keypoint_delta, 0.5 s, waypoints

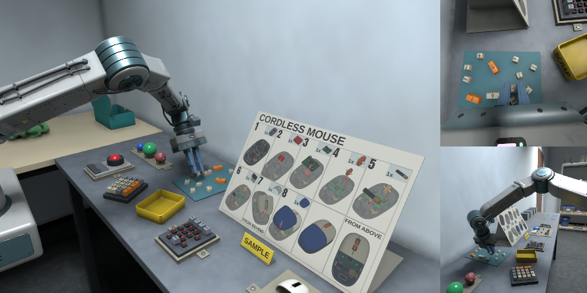R -77 456 921, 31 88 -36, -75 -1 -66, 14. Camera 505, 0 38 93, 100 1 0

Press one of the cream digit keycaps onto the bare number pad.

R485437429513501532534501526
